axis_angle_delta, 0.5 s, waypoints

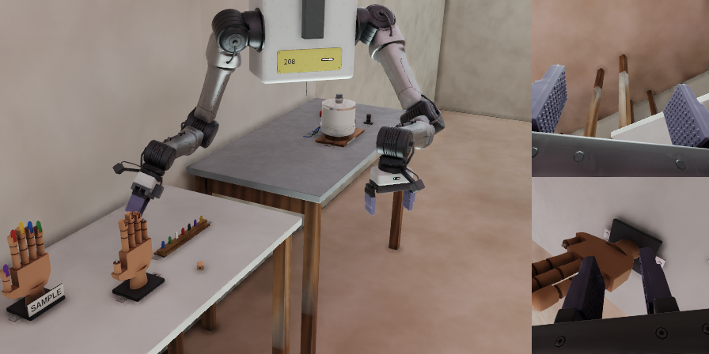R 253 -568 967, 37 -50 -78, -82 22 -53, 36. L 576 53 1051, 0 0 -100, 0 -100 0, 94. Camera 1875 -636 1719, -89 25 -38, 27 96 0

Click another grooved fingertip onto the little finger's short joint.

right position: -3.5 -0.2 -4.0; rotation: 0.51 -0.37 -0.78 35.9
left position: 0.0 0.0 0.0; rotation: -0.07 0.06 1.00 0.1
